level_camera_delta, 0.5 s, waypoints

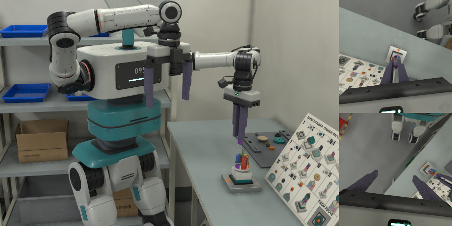R 1 348 1179, 0 100 0, 78 0 62, 128. L 254 522 1347, 0 100 0, -60 0 80, 15. Base. Camera 1514, 0 31 95, 100 -1 0

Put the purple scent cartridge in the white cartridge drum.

L500541501500500500492 B500500500
